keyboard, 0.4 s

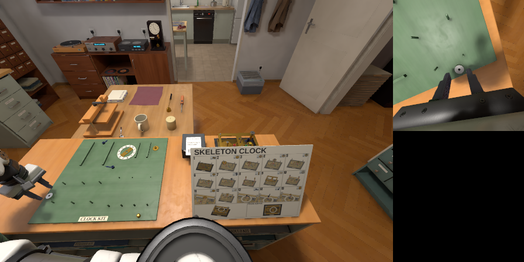R -623 607 253, 2 100 1, -21 1 -98, 37. Base. Camera 663, 0 71 70, 100 0 0

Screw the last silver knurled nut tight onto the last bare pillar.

> f26 s1
